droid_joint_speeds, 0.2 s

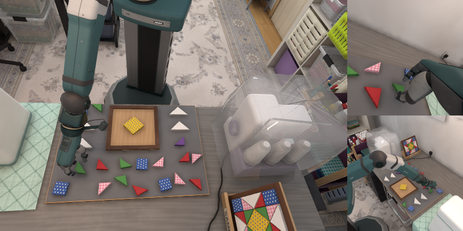R joints 1 64 78 1 15, 749 12 55, 2 16 -99, 97 -23 -1, 20, tips 15 23 124, 16 71 125, 6 43 75. Torso joints 642. Base. Camera 937 280 782, -56 -1 -83, -23 96 14

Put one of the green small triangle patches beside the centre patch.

[0.03, 0.15, -0.14, -0.04, 0.09, 0.79, 0.000, 0.000, 0.000, 0.000, 0.000, 0.000, 0.000, 0.000, 0.000, 0.000, 0.000, 0.000, 0.00]
